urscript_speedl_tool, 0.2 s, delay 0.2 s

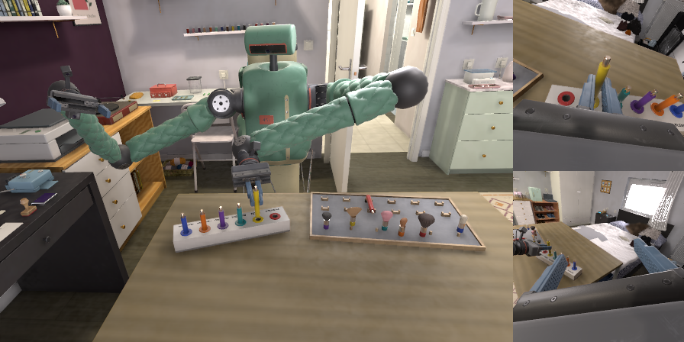R -482 203 805, 66 7 -74, -68 -37 -64, 110. L -25 453 703, 15 36 -92, -99 0 -16, 12. Base. Camera 555, -2 46 89, 100 5 0

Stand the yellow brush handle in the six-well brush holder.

speedl(in_tool([0.002, -0.001, -0.001, 0.00, 0.00, 0.00]), a=5) # right
rq_move(0) # right
speedl(in_tool([-0.051, 0.000, 0.013, 0.00, 0.00, 0.00]), a=5) # left
rq_move(254) # left
set_base([0.000, 0.000, 0.00])
